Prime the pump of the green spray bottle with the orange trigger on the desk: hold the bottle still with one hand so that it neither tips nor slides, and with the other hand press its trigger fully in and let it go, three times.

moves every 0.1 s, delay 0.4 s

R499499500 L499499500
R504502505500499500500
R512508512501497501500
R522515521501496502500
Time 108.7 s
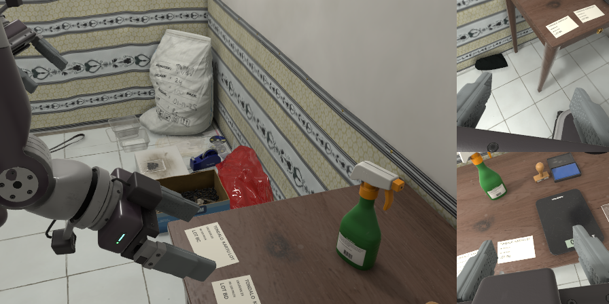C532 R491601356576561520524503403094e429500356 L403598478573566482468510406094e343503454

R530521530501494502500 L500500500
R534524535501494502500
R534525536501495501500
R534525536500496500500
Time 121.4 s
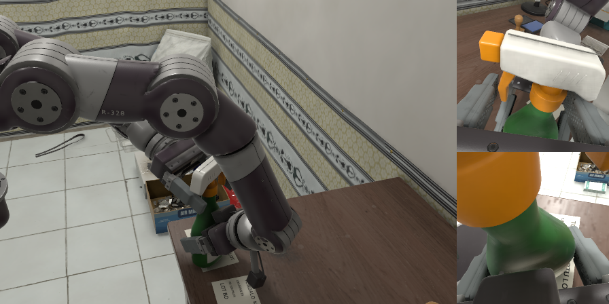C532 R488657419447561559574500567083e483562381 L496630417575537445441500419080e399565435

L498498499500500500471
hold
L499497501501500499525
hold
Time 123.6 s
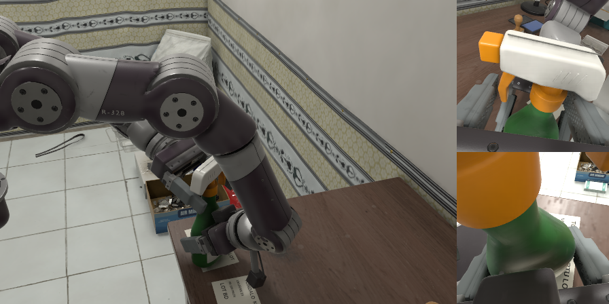C532 R488657419447561559574500567083e483562381 L496630417574538445440500420080e399565435

R499493499 L472484520
R499490500 L475486517
R499490500 L477487516
R503489500501503500500 L481488514
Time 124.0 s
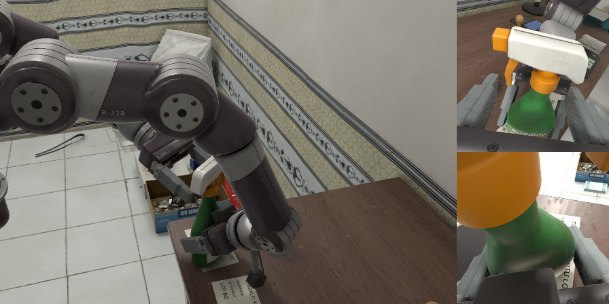C532 R488657419447561559574500567083e483562381 L486625424575537445441500419080e395553441

R507487500501505500500 L484491511
R513488500500509500500 L488494506
R522489501500515500500 L493497502
R530491501500521500500
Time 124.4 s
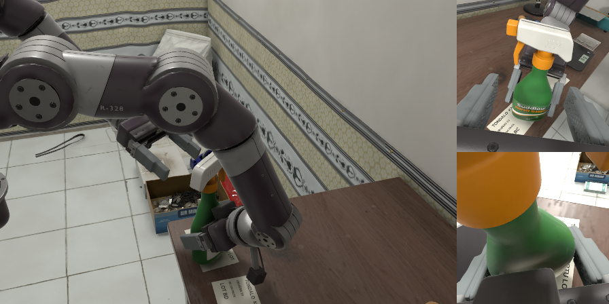C532 R488654419448561559575500566083e483558380 L476620432575537446441500419080e390545446

R537495501500526500500
R541497501500528499500
R542498500500529499500
R542498499500530499500
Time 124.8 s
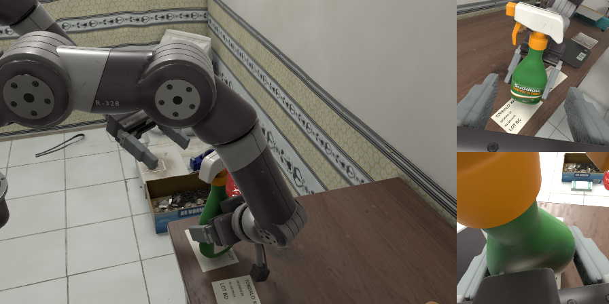C532 R496650419459561568586500552083e483556377 L472618434575538445441500419080e388544446

R542497499500529499500
R542497498500529499500
R542497497500529499500
R542497497499529499500
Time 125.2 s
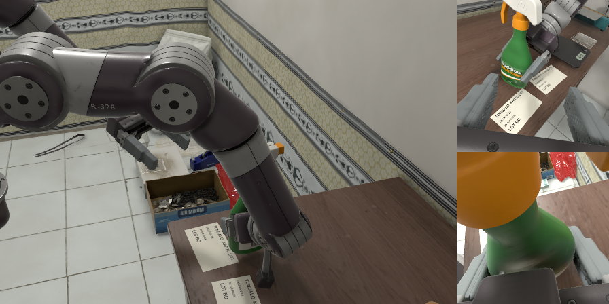C532 R514650420490561579599501512083e483555373 L473618434575538445441500419080e388544446

R542497496499529499500
R541497496500530499500
R541497495500530499500
R540497494499528499500
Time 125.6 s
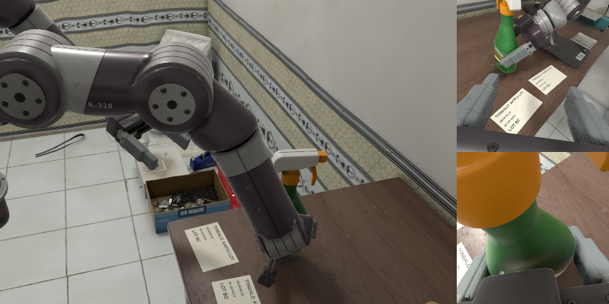C532 R533650419524561576595501469083e482555375 L473618434575538445441500419080e387545446

R537496495499526498500
R532499496499524498500
R525504496499520499500
R517507496500515499500
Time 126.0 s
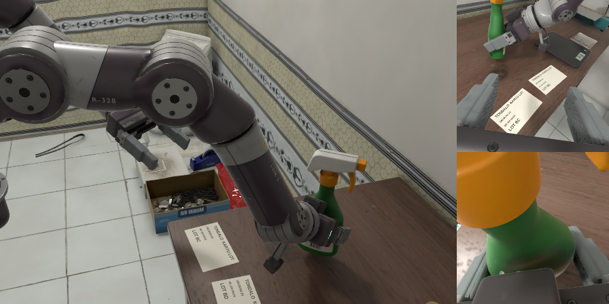C532 R552650417554561558573501431083e482557381 L473618434575538445441500419080e387545446

R510509498500510499500
R505508499
R501506499499502499500
R499504499
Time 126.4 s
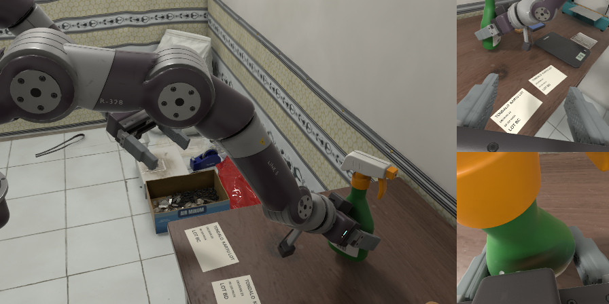C532 R565652416570561537547500412083e481563386 L473618434575538445441500419080e387545446

R498500500500500500500
hold
hold
R498499500500500500511
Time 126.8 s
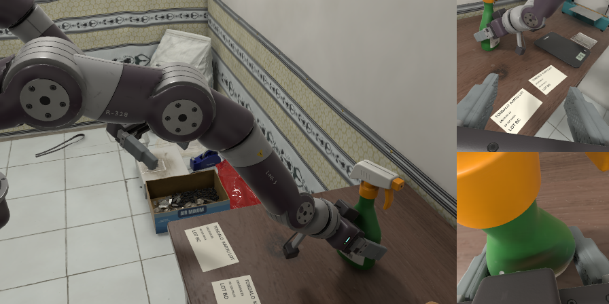C532 R568657415572561532541499409083e481568388 L473618434575538445441500419080e387545446

hold
hold
hold
R498498499
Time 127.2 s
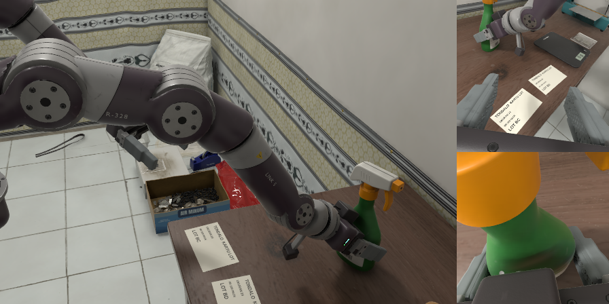C532 R568657415572561532541500409084e481568388 L473618434575538445441500419080e387545446

R493493497
R485487494
R476479489
R468473486
R463469484
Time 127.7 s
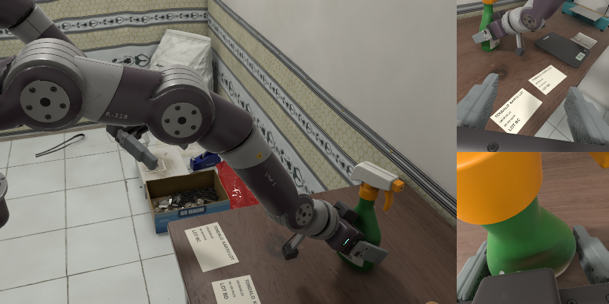C532 R567657415572561532541500409094e481567388 L473618434575538445441500419080e387545446

R463468483500500500500
R471475486
R480484491
R490492496
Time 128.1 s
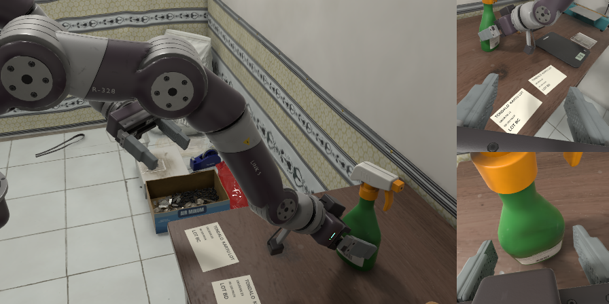C532 R556647410572561532541500409094e477550385 L472618434575538445441500420080e387545446

hold
hold
hold
R498498499
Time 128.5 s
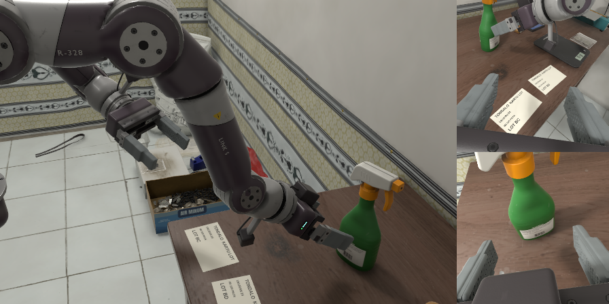C532 R545638405572561532541499409094e473540382 L472618434575538445441500420080e387545446

hold
hold
hold
hold
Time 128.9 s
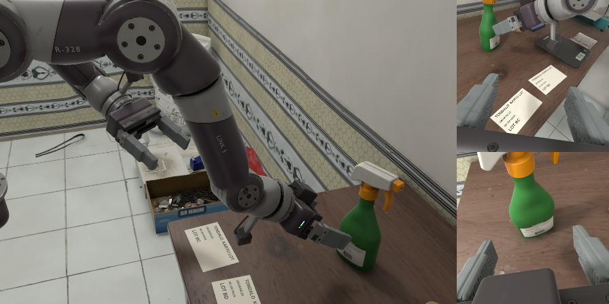C532 R545638405572561532541500409094e473540382 L472618434575538445441500419080e387545446

hold
hold
hold
hold
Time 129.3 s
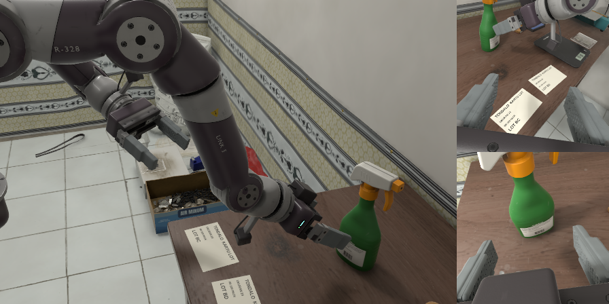C532 R545638405572561532541500409094e472540382 L472618434575538445441500419080e387545446

hold
hold
hold
hold
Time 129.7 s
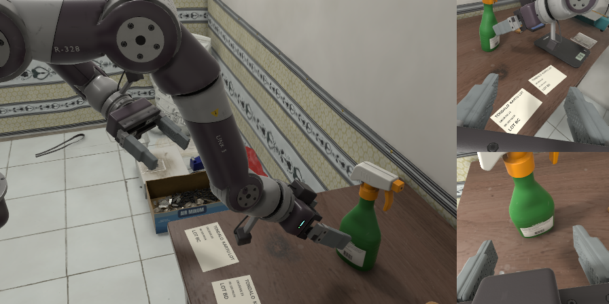C532 R545638405572561532541500409094e472540382 L472618434575538445441500419080e387545446

done
